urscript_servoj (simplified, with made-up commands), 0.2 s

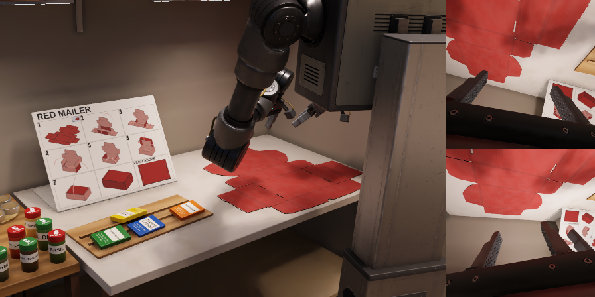R joints 34 25 -45 107 -54 -48 64, 547 -60 224, 52 48 -71, -74 67 -10, 69. L joints 19 10 -40 116 -5 -107 67, 493 120 217, 45 11 -89, -37 93 -7, 110. Torso joints 926. Base. Camera -1029 740 741, 89 -30 -34, -31 -95 5
right: servoj([0.5933, 0.4283, -0.7847, 1.8716, -0.9463, -0.8451, 1.1160])
right: rq_move(95)
left: servoj([0.3378, 0.1828, -0.7036, 2.0188, -0.0825, -1.8753, 1.1698])
left: rq_move(0)
set_torso([0.926])
set_base([0.000, 0.000, 0.0000])

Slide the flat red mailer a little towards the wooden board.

right: servoj([0.5370, 0.4574, -0.7707, 1.8276, -0.7962, -0.9081, 1.0375])
right: rq_move(138)
left: servoj([0.3381, 0.1827, -0.7030, 2.0165, -0.0823, -1.8736, 1.1691])
set_base([0.000, 0.000, -0.0001])
